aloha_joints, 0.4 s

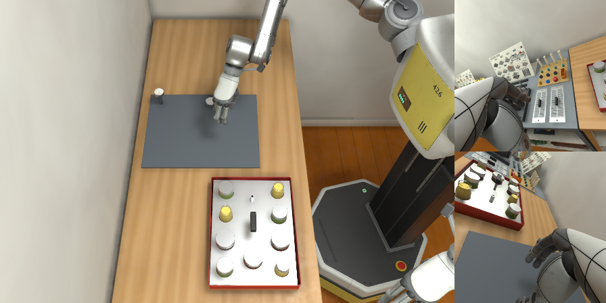R joints 78 79 -111 116 63 -14 22, 586 -302 118, 0 1 -100, 67 74 1, 57, tips 13 15 134, 26 87 135, 6 88 135, -11 43 71. L joints 66 131 -65 133 -91 51 -133, 384 448 362, 0 0 -100, -95 -30 0, 104, tips 9 10 133, 25 -112 135, 6 -113 135, -11 -113 131. Torso joints 791. Base. Camera 809 595 1268, -13 -54 -83, -97 24 0
[1.153, 2.292, -1.137, 2.317, -1.591, 0.897, -2.320, 1.00, 0.009, 0.010, 0.133, 0.025, -0.112, 0.135, 0.006, -0.113, 0.135, -0.011, -0.113, 0.131, 1.369, 1.371, -1.937, 2.032, 1.108, -0.243, 0.383, 0.55, 0.013, 0.015, 0.134, 0.026, 0.087, 0.135, 0.006, 0.088, 0.135, -0.011, 0.043, 0.071, 0.791, 0.000, 0.000, 0.000]

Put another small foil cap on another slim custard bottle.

[1.154, 2.292, -1.132, 2.316, -1.587, 0.902, -2.322, 1.00, 0.009, 0.010, 0.133, 0.025, -0.112, 0.135, 0.006, -0.113, 0.135, -0.011, -0.113, 0.131, 1.331, 1.459, -1.912, 1.906, 1.831, -0.241, -0.396, 0.55, 0.013, 0.014, 0.134, 0.026, 0.087, 0.135, 0.006, 0.088, 0.135, -0.011, 0.044, 0.071, 0.790, 0.000, 0.000, 0.000]
